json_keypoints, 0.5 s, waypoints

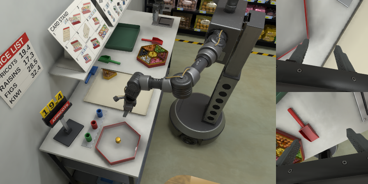R 589 -240 204, 0 0 -100, -17 -98 0, 110. L 447 686 100, 25 11 -96, 42 -91 0, 60. Base. Camera 69 1313 1186, 26 -57 -78, -91 -41 -1
{"right": {"points": [588.2, -240.4, 323.9, 600.0, -176.4, 204.0, 577.3, -304.4, 203.9]}, "left": {"points": [417.3, 672.7, 215.5, 463.6, 650.0, 100.0, 430.4, 722.8, 100.1]}, "base": [0.0, 0.0, 0.000]}

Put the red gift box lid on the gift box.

{"right": {"points": [588.7, -240.8, 323.5, 600.5, -176.8, 203.6, 577.8, -304.8, 203.5]}, "left": {"points": [388.3, 828.8, 206.2, 430.4, 804.0, 89.5, 398.1, 877.2, 89.7]}, "base": [0.0, 0.0, 0.001]}
